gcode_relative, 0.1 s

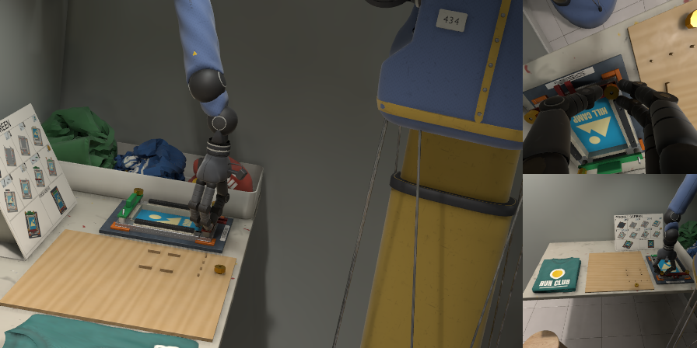R 184 -556 73, 0 0 -100, 99 -11 0, 23, tips 0 -23 176, 15 22 178, -15 22 178. Camera 2032 233 803, -90 -33 -28, -38 91 15

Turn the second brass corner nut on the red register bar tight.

G91 G1 X0.0 Y-0.3 Z-0.4 A0.0 B0.0 C10.2 S23.1
M100 (middle) 0.0 1.0 0.1
